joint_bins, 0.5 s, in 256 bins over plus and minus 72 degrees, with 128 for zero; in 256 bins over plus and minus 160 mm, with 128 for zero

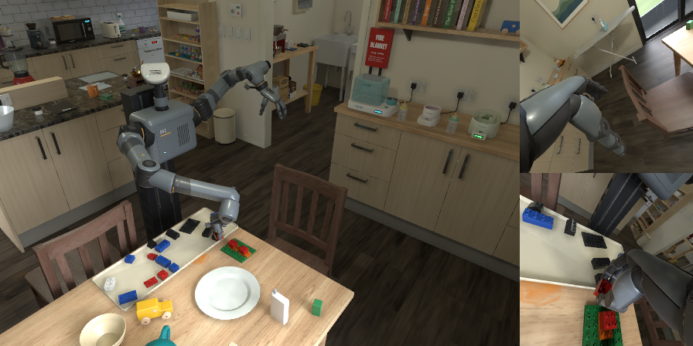R joints 76 40 -82 63 124 -95 -120, 561 -156 75, -1 -1 -100, -91 41 1, 25, tips 16 24 123, 25 66 125, 6 66 124, -13 42 57. L joints 97 126 -70 116 -81 78 -151, 433 379 432, 1 0 -100, -97 -26 -1, 96, tips 17 13 122, 29 -106 123, 6 -107 125, -18 -107 121. Torso joints 610. Base. Camera 1450 -944 1106, -54 66 -52, 77 64 0

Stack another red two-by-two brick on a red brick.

128 122 133 104 138 153 170 28 128 128 128 128 128 128 128 128 128 128 128 128 128 128 128 127 128 129 128 255 128 128 128 128 128 128 128 128 128 128 128 128 126 128 128 128
